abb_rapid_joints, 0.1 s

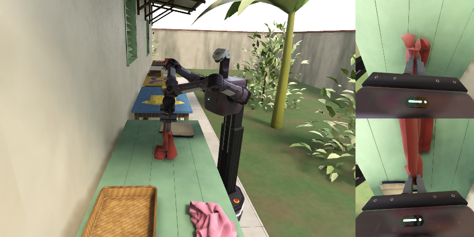R joints 127 34 -127 113 -65 21 102, 449 -160 1016, 1 0 -100, 88 -47 1, 10. L joints 116 7 -121 77 -67 30 41, 551 31 1016, 1 -1 -100, 88 -47 1, 8. Torso joints 751. Base. Camera 1248 1240 1625, -51 -79 -35, -85 53 3
T_ROB_R: MoveAbsJ [127.5,34.4,-126.9,113.4,-65.5,21.5,102.1], vmax, fine, tool0;
T_ROB_R: g_MoveTo 10.1;
T_ROB_L: MoveAbsJ [115.6,6.6,-121.5,76.7,-67.3,30.5,41.2], vmax, fine, tool0;
T_ROB_L: g_MoveTo 7.8;
Set_torso [750.8];
Set_base [0.0,0.0,0.0];

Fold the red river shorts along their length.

T_ROB_R: MoveAbsJ [124.0,33.4,-125.2,114.8,-65.2,17.4,105.0], vmax, fine, tool0;
T_ROB_R: g_MoveTo 5.0;
T_ROB_L: MoveAbsJ [114.7,10.2,-121.7,81.8,-65.0,26.4,43.1], vmax, fine, tool0;
T_ROB_L: g_MoveTo 7.3;
